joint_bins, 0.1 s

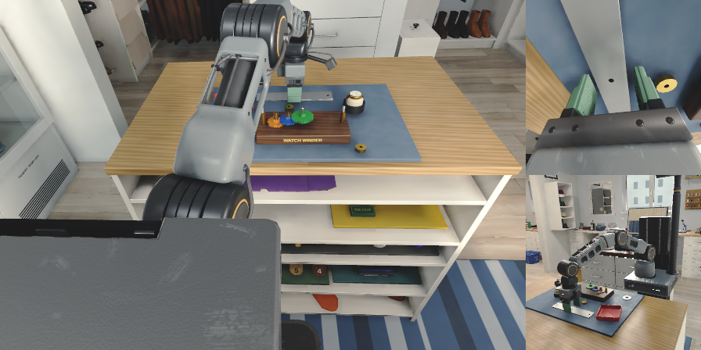R joints 13 57 55 0 68 -103, 652 -138 28, 0 0 -100, -100 -1 0, 56. Torso joints 456. Base. Camera -208 -115 503, 73 7 -68, 5 -100 -5

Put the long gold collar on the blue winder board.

128 114 147 128 123 128 126 128 128 128 128
